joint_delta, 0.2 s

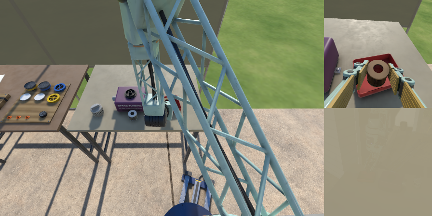R joints -48 54 137 -145 60 8, 636 411 101, 78 11 -62, 13 -99 0, 54. Torso joints 230. Base. Camera 50 235 832, 57 20 -79, 34 -94 0

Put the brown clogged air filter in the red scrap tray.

R509505487494495493496 B500500500
